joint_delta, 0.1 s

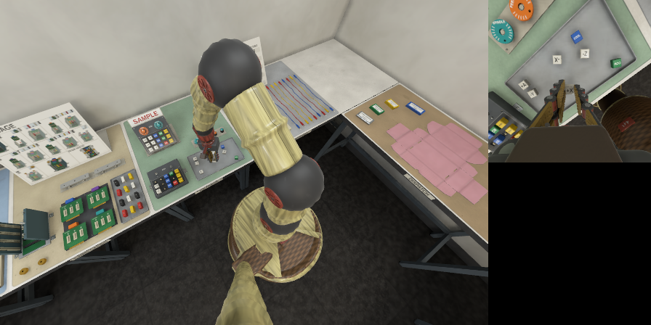R joints -1 6 41 106 0 27 48, 478 7 61, 0 0 -100, -73 -69 0, 19. Torso joints 264. Camera 27 151 885, 35 -28 -89, -62 -79 0

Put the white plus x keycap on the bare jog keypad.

R443502479483502539487494
